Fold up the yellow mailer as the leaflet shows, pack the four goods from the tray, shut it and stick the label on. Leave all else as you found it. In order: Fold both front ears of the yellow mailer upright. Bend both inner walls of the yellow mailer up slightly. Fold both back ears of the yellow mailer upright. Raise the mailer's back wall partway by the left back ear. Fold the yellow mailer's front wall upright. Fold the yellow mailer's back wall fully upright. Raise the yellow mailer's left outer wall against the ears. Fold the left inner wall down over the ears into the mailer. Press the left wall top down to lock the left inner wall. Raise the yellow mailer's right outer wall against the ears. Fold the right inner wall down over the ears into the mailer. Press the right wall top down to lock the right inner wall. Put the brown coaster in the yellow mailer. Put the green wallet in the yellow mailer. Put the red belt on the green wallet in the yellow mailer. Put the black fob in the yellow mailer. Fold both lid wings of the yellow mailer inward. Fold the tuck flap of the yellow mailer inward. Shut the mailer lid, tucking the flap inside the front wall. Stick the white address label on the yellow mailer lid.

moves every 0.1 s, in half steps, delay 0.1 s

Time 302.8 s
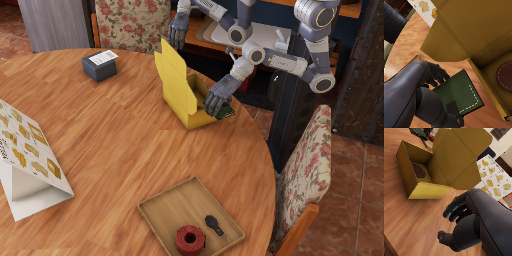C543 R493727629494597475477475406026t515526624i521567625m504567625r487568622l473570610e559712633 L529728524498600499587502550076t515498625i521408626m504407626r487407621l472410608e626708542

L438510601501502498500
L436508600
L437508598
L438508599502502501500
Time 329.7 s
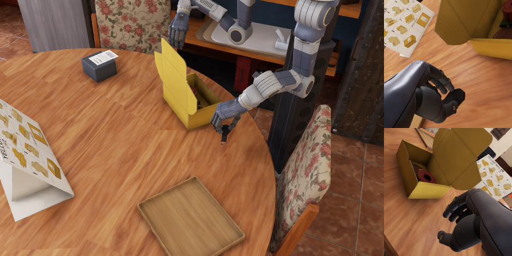C543 R493727629494597475477475406026t515526624i521567625m504567625r487568622l473570610e560712633 L535728498499600500599501484018t515469623i521438625m504434625r488440621l473437609e607712540

L483500612500526500500
L471506608500524500500t499502502i500500501m500502501r500499500
L460510603502522501500t500504502i500498501m500499501
L451514600502522501500t500499500i500501500m500500501
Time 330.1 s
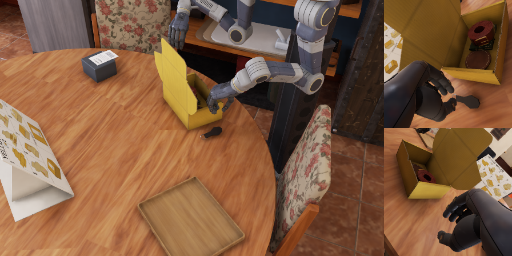C543 R493727629494597475477475406026t515526624i521567625m504567625r487568622l473570610e560712633 L531728522499600500594501465011t515465623i521441625m504437624r488440621l473437609e615710543

L447516597502520501500t500500501i500501500
L460518576499514502500t500495499i500503499m500502499
L481512536499506502500t500500501i500499501m500503500
Li500498500
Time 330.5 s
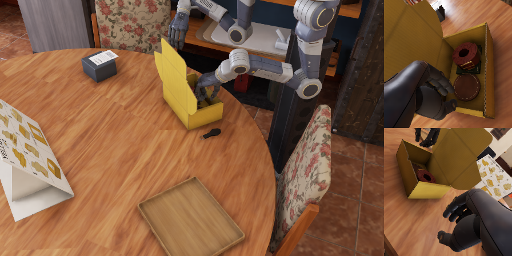C543 R493728629494597475477475406026t515526624i521567625m504567625r487568622l473570610e559712633 L521732542499600500588501452012t515466624i521441625m504437625r488439622l473437609e612711537

hold
L503498497500500500500t500502500i500498500m500499500r500499500l500499500
L504498493500502500500m500499500
L508496486500506500500t500504500i500497500m500497500r500497500l500496500
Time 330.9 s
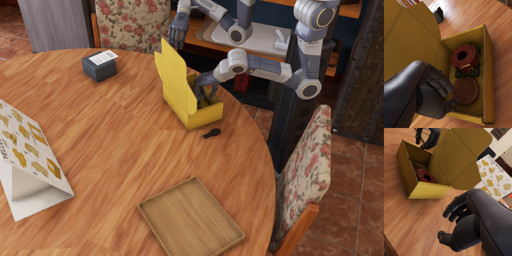C543 R493727629494597475477475406026t515526624i521567625m504567625r487568622l473570610e560712633 L520733543499600500588501452012t515467625i521439625m504439625r488439622l473437609e612711537

L514494473500510500500l500497500
L517492461500514500500t500504500i500496500m500496500r500496500l500496500
L521492454500516500500t500503500i500496500m500496500r500496500l500497500
L525494449500516500500t500504500i500496500m500496500r500496500l500496500
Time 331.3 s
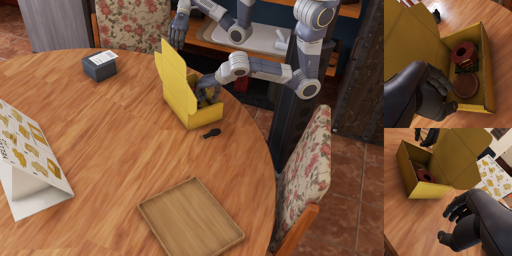C543 R493727629494597475477475406026t515526624i521567625m504567625r487568622l473570610e560712633 L522731538499600500584501446019t515471625i521436625m504436625r488435622l472433609e611711537

L527500441500518500500t500504500i500496500m500496500r500496500l500496500
L530506440500520500500t500504500i500496500m500496500r500496500l500496500
L527518448502520501500t500505500i500496500m500495500r500496500l500495500
L522532459500518500500i500496500r500497500
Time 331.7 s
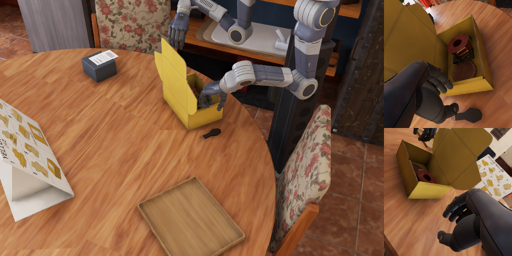C543 R493727629494597475477475406026t515526624i521567625m504567625r487568622l473570610e560712633 L528731526499600500576501435029t515475625i521431625m504431625r488430622l472429609e608712537

L513548477500514500500t500505500i500496500m500496500r500496500l500496500
L504558495500510500500t500504500i500496500m500497500r500496500l500497500
L499550504m500497500l500497500
L498534506498502499500
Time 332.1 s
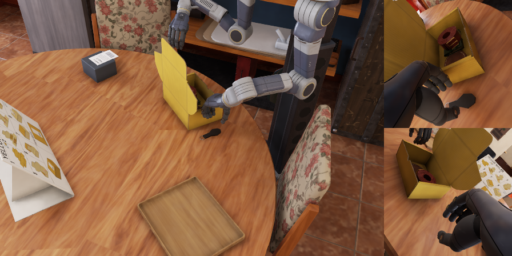C543 R493727629494597475477475406026t515526624i521567625m504567625r487568622l473570610e560712633 L531741520499600501568502427039t515480625i521426625m504426625r488426622l472424609e607712538

L501516504
L502504501500500500500
hold
hold
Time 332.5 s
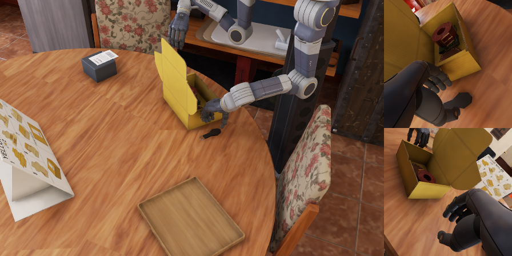C543 R493727629494597475477475406026t515526624i521567625m504567625r487568622l473570610e560712633 L530746521499600501567501426042t515481624i521425625m504424625r488424622l472422609e608712538

L501510502
L501522502500502500500
L501534502
L499540502500502500500
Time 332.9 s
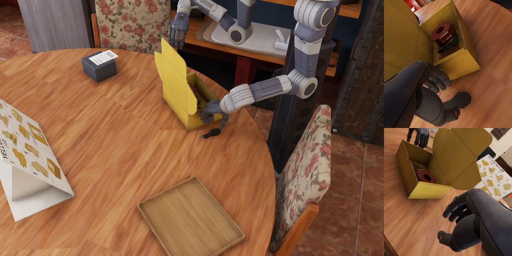C543 R493727629494597475477475406026t515526624i521567625m504567625r487568622l473570610e560712633 L530748521499600501567501426042t515481624i521425625m504424625r488424622l472422609e608712538

L499534502
L501524502
L502520501
L502516501
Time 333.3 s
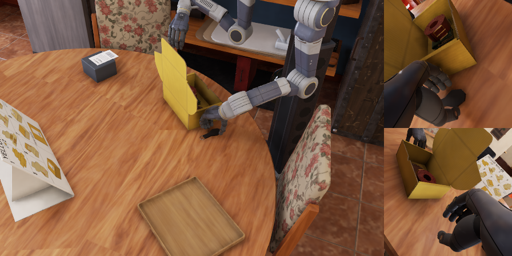C543 R493727629494597475477475406026t515526624i521567625m504567625r487568622l473570610e560712633 L530756521499600501566501425042t515481624i521425625m504424625r488424622l472422609e609712539

L500510500
L502506501
hold
Lt500495500i500504500m500504500r500504500l500504500
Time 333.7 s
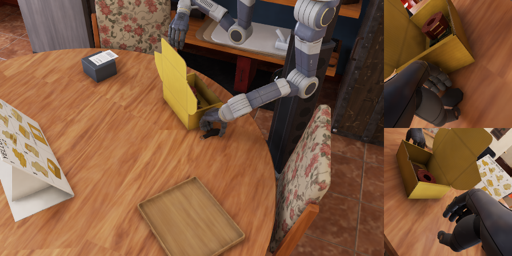C543 R493727629494597475477475406026t515526624i521567625m504567625r487568622l473570610e560712633 L530758521499600501566501425042t515482624i521425625m504424625r488424622l472422609e609711539

Lt500487500i500512500m500512500r500512500l500511500
Li500512500m500512500r500512500l500511500
Lt500487500i500511500m500511500r500510500l500511500
Lt500495498i500499499m501500498r500502500l500503500
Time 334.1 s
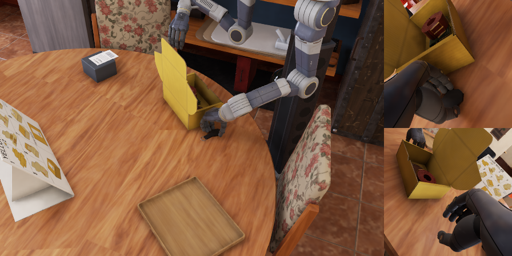C543 R493727629494597475477475406026t515526624i521567625m504567625r487568622l473570610e560712633 L530758521499600501566501425032t515480626i521433626m503432627r488434622l472432609e609711539

Lt500490497i500500499m501500498
L502506499t501487496i500501498m501500498r500501499
L502504499t501486497r500501500
L502500499i500505499m500504499r500501500l500501500
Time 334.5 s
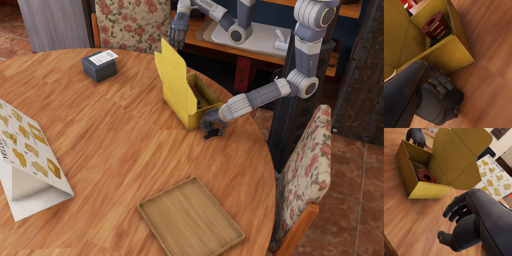C543 R493727629494597475477475406026t515526624i521567625m504567625r487568622l473570610e559712633 L530758521499600501566501425032t516479624i521433625m504431625r487433622l472434609e609712539

L502500501500500500500t500491499i500504500m500503500
L502498501
Lt499492499m500503499
L502498499
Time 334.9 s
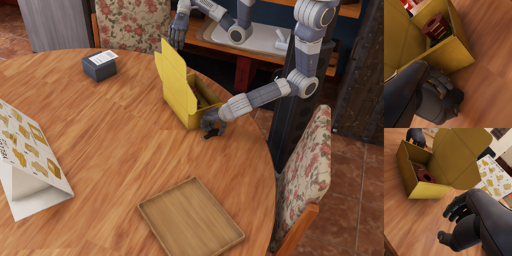C543 R493727629494597475477475406026t515526624i521567625m504567625r487568622l473570610e559712633 L529757521499600501566501425029t516476624i521433625m504432626r487434622l472435609e609712539

L502498499
L502498501t501493499i500503499m500503500r500501500l500502500
L502498501t501495499i500503499
Lt501494498i500503499r500502499
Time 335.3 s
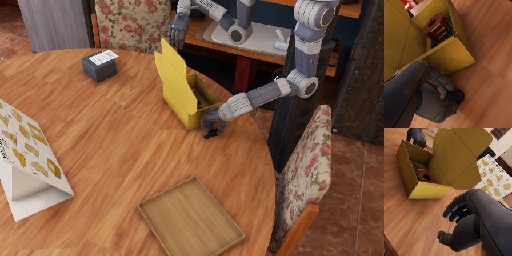C543 R493727629494597475477475406026t515526624i521567625m504567625r487568622l473570610e560712633 L530757521499600501566501425021t515471624i521436625m504433625r488435622l472436609e609712539

L502496499m500503499
L502492499
L502482501t501494499
L502472501
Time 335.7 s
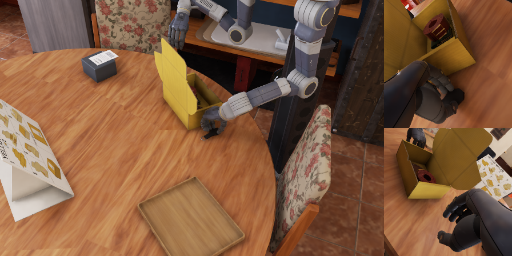C543 R493727629494597475477475406026t515526624i521567625m504567625r487568622l473570610e560712633 L530756521499600501566501425021t515471623i521436625m504433625r488437621l472437609e609712539

L502460501
L502450501
L502454501
L502468501
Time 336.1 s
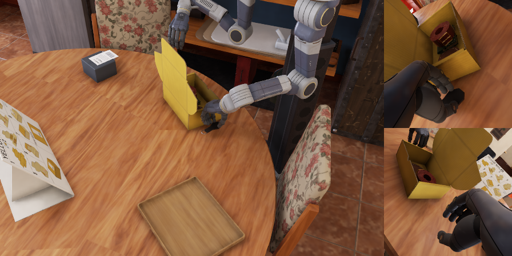C543 R493727629494597475477475406026t515526624i521567625m504567625r487568622l473570610e560712633 L530747521499600501566501425021t515471624i521436625m504433625r488437621l472437609e608712538

L502484499
L502494499
hold
hold
L500488500
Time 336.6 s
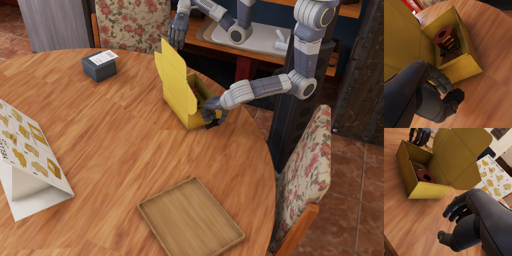C543 R493727629494597475477475406026t515526624i521567625m504567625r487568622l473570610e560712633 L530743521499600501566501425021t515471624i521436625m504433625r488437621l472437609e607712537

L499474502500498500500
L501456504500494500500
L500444508500492500500
L493444519500490500500
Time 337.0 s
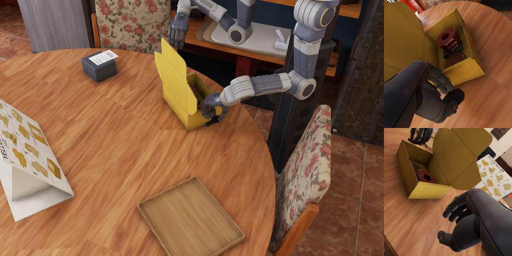C543 R493727629494597475477475406026t515526624i521567625m504567625r487568622l473570610e560712633 L529738522499600501568501427021t515471624i521436625m504433625r488437621l472437609e606712537

L485454531500486500500
L478468548500484500500
L472480561502484501500
L469494566502484501500
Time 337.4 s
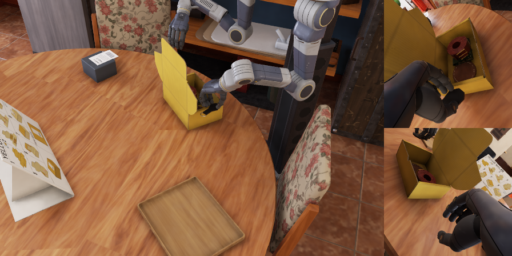C543 R493727629494597475477475406026t515526624i521567625m504567625r487568622l473570610e560712633 L526728528499600500575501434021t515471624i521436625m504433625r488437621l472437609e606712536

L471504565500484500500
L474514563500484500500
L475522559500486500500
L481536545499490502500
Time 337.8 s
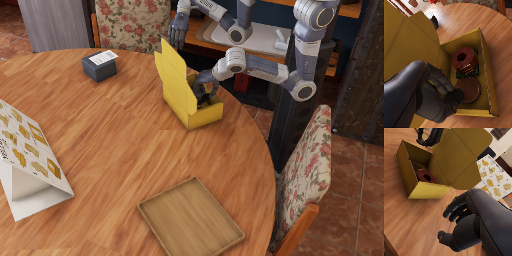C543 R493727629494597475477475406026t515526624i521567625m504567625r487568622l473570610e560712633 L519729542499600501582501443021t515471624i521436625m504433625r488437621l472437609e607712535

L488550528501494502500
L496564513
L501568504
L502562501
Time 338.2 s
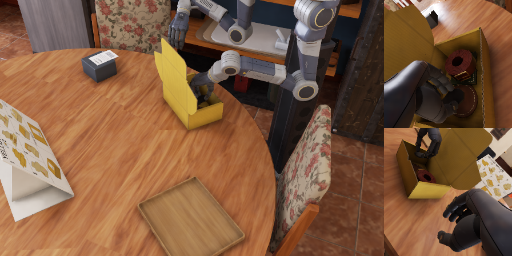C543 R493727629494597475477475406026t515526624i521567625m504567625r487568622l473570610e560712633 L516739550499600501585501447021t515471624i521436625m504433625r488437621l472437609e610711535

L502552501
L500540500
L502530501
L502520501
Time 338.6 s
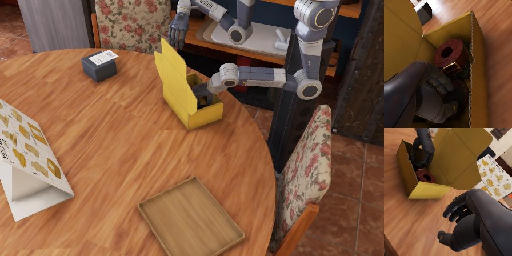C543 R493727629494597475477475406026t515526624i521567625m504567625r487568622l473570610e560712633 L516751550499600501585501447021t515471624i521436625m504433625r488437621l472437609e613711537

L502514499r500499500
Lt500498499i500499500m500501499r500497501l500497500
Lt500504500i500494501m500497500r500493501l500491500
Lt500508501i500491501m500494500r500491501l500488500
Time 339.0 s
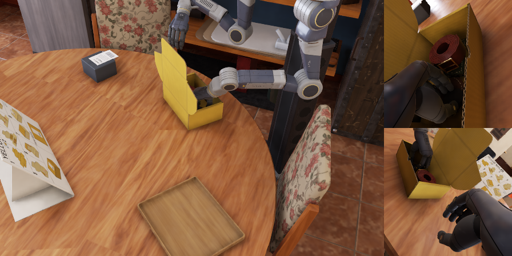C543 R493727629494597475477475406026t515526624i521567625m504567625r487568622l473570610e560712633 L516755550499600501585502447021t515471624i521436625m504433625r488436621l472437609e614711537

Lt500509501r500493500
Ll501495500
hold
hold
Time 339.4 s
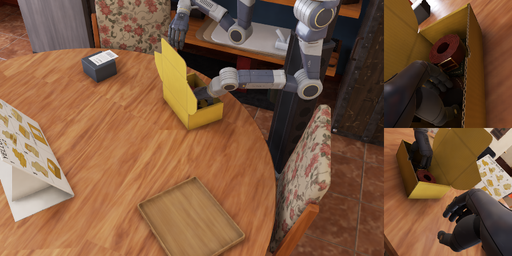C543 R493727629494597475477475406026t515526624i521567625m504567625r487568622l473570610e560712633 L516755550499600501585502447036t515479624i521428626m504428625r487427622l472425609e614711537

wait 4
R502498499
hold
hold
L502482501
L502458501500498500500
L502430499
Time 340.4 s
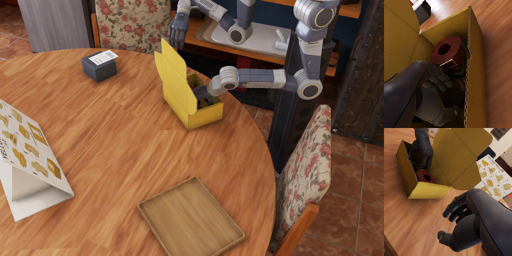C543 R493727629494597475477475406026t515526624i521567625m504567625r487568622l473570610e560712633 L516752550499600501585502447037t515479624i521427626m504427625r487426622l473424610e614711537

L503412497500494500500i500499500m500499500
L507414490503482503500
L511430482507468506500t500501500i500499500m500499500r500499500l500499500
L515452475510452507500
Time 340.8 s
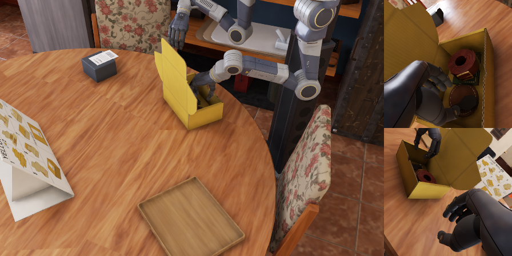C543 R493727629494597475477475406026t515526624i521567625m504567625r487568622l473570610e560712633 L517735548497600502590504456038t515480624i521427626m504427625r487426622l473424610e612711536

L518468472512442510500t500502500i500499500m500499500r500498500l500498500
L520476468514438510500
L520476468514436510500i500498500m500498500e557480535
L519478470512438510500
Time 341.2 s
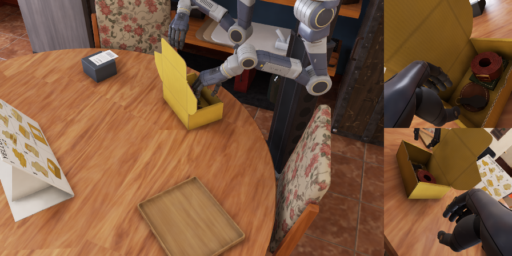C543 R493727629494597475477475406026t515526624i521567625m504567625r487568622l473570610e560712633 L519728543489599508599512493040t515481624i521426626m504426625r487425622l473423610e622709540

L518480474510444509500t500501500r500499500
L514484481508458509500
L510490486507472506500
L506496493
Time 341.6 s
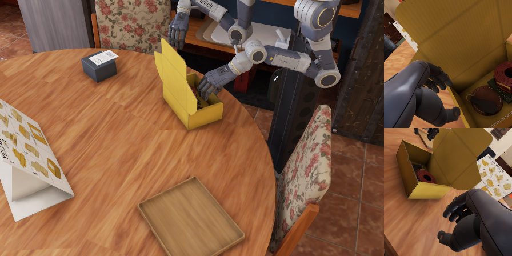C543 R493727629494597475477475406026t515526624i521567625m504567625r487568622l473570610e560712633 L522724537478597509592518536043t515482624i521424626m504424625r487424622l473422610e631705547

hold
L502498499500500500500
hold
L502500501
R502498499 L500500500
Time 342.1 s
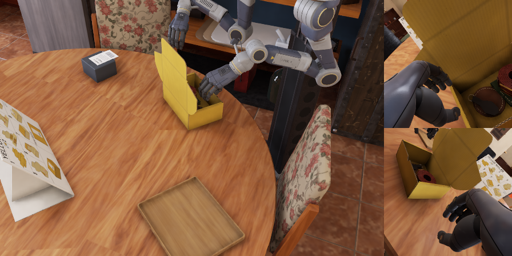C543 R493727629494597475477475406026t515526624i521567625m504567625r487568622l473570610e560712633 L523723537477597509590518539043t515482624i521424626m504424625r487424622l473422610e632704548

R501498498 L499500498 B498499501
R499500496 L497500495 B497498502
R499500496 L495498495 B496497502
R497498495500502500500 L493498494 B495497502
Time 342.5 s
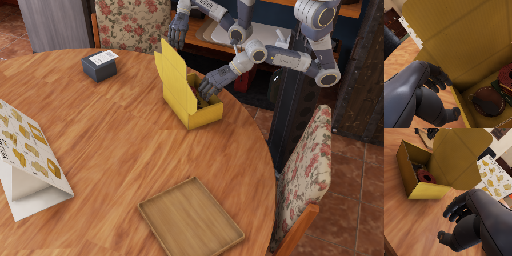C543 R493727629494597475477475406026t515526624i521567625m504567625r487568622l473570610e560712634 L523723536477597509590518539043t515482624i521424626m504424625r487424622l473422610e632705548

R493498494 L491500493500502500500 B494497503
R494498492 L490500491 B493496504
R495498490500502500500 L489500488500502500500 B492495504
R493500490 L487500488 B491494504
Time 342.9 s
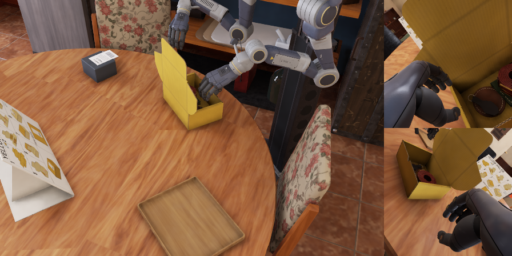C543 R493727629494597475477475406026t515526624i521567625m504567625r487568622l473570610e561712636 L523723537477597509590517539043t515482624i521424626m504424625r487424622l473422610e631706549

R490500491 L485498487500502500500 B490494505
R488498490500502500500 L483498487 B490493505
R489498487 L482498484500502500500 B489493505
R490500485499502502500 L480500484 B488493506
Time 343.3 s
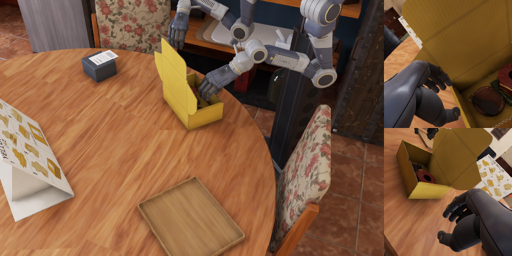C543 R493727629494597476477475406026t515526624i521567625m504567625r487568622l473570610e562712639 L522723537478597509590517539043t515482624i521424626m504424625r487424622l473422610e630708551

R487500486499504502500 L480500484500504500500 B487492507
R487498486 L480498482 B487492507
R487498486500502500500 L478498481499502502500 B487492506
R485500485500502500500 L476500483499502502500 B487491506
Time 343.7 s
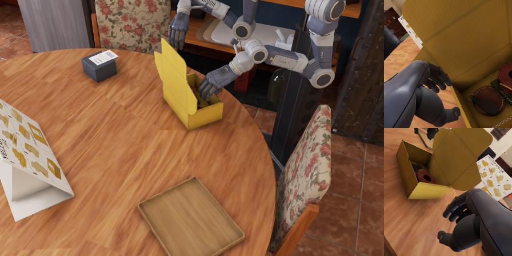C543 R493727629494597475477474406026t515526624i521567625m504567625r487568622l473570610e565712644 L523723536478597509590517539043t515482624i521424626m504424625r487424622l473422610e628710554

R486500484500504500500 L476500481500502500500 B486491507
R484498485 L476498481500502500500 B486491508
R486498484500502500500 L476498481500504500500 B486491507
R486498484500504500500 L476498481 B486491507
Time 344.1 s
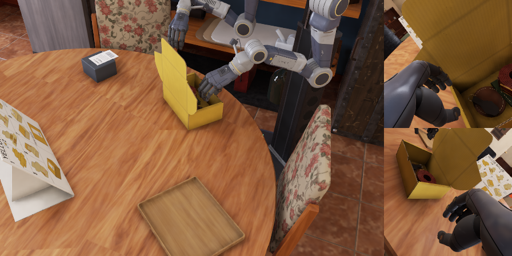C543 R493727629494597475477475406026t515526624i521567625m504567625r487568622l473570610e566711649 L522723536477597509590517539043t515482624i521424626m504424625r487424622l473422610e627711556

R486498484 L476498481499502502500 B485491507
R486498484499502502500 L478498481499502502500 B486491507
R487498486499502502500 L478498483500504500500 B486491507
R485498485500504500500 L478500483 B487492507
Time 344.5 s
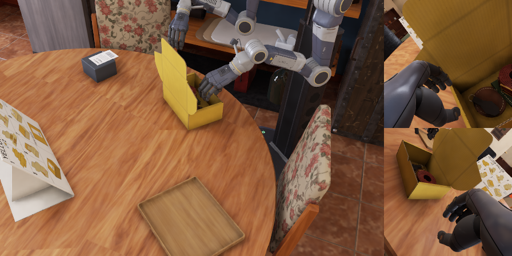C543 R493727629494597475477475406026t515526624i521567625m504567625r487568622l473570610e568711654 L522723536477597509590518539043t515482624i521424626m504424625r487424622l473422610e627712558

R485500485 L478500481500502500500 B487492507
R487500486500502500500 L480498482499502502500 B488492506
R489498487499502502500 L482498484 B488493506
R491498489499502502500 L481498486500502500500 B489493506
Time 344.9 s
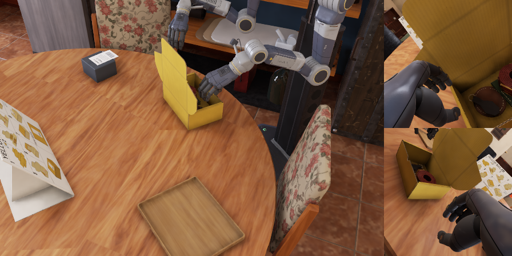C543 R493727629494597475477475406026t515526624i521567625m504567625r487568622l473570610e568711659 L522723536477597509590518539043t515482624i521424626m504424625r487424622l473422610e626712560

R491498489 L483500487 B489493505
R491498489500502500500 L485500485500502500500 B490494504
R493500490500504500500 L486498490 B491495504
R495498490 L488498490500502500500 B492495504
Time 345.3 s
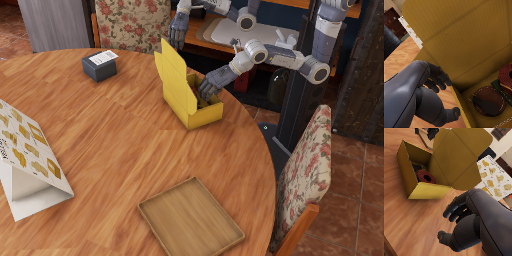C543 R493727629494597475477475406026t515526624i521567625m504567625r487568622l473570610e569711662 L522723536477597509590517539043t515482624i521424626m504424625r487424622l473422610e626711561

R494498492 L490500491 B493496504
R493498494 L492500491 B494496503
R495500495 L493498494 B495497503
R499500496500502500500 L495498495499502502500 B496498502
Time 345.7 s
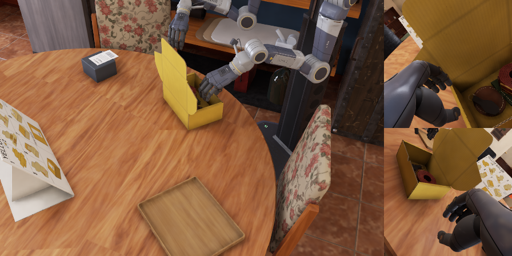C543 R493727629494597475478475406026t515526624i521567625m504567625r487568622l473570610e570710665 L523723536478597509590517540043t515482624i521424626m504424625r487424622l473422610e626711562

R501498498 L499498498 B498499501
R501498498 L501500498 B499499500
hold
hold
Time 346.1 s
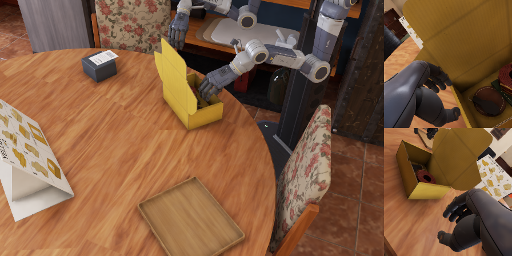C543 R493727629494597475477475406026t515526624i521567625m504567625r487568622l473570610e570710666 L523724536477597509590518539043t515482624i521424626m504424625r487424622l473422610e626711563

L502498501
hold
hold
R496494493495506495500 L505490483509496505500t500499500i500501500m500501500r500501500
R486490484491514487500 L509482461519492507500t500497500i500503500m500503500r500503500l500502500
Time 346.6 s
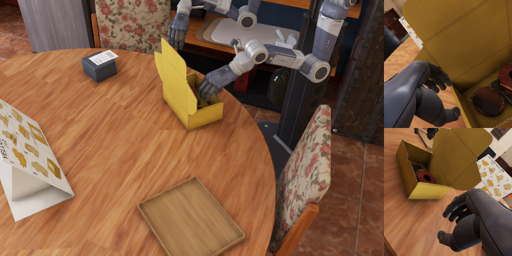C543 R493727629494597475476474406026t515526624i521567625m504567625r487568622l473570610e570710666 L523723536477597510590518539043t515482624i521424626m504424625r487424622l473422610e626711563

R473482471486524477500 L513470431534486514500t500495500m500501500
R463476462478534467500 L518460409546482520500t500497500i500504500m500503500r500503500
R458472457474542461500 L513456402553480526500t500498500m500501500r500503500l500503500
R457472454472544459500 L504462407557478527500t500494499i500505499m500503500r500504500l500505500
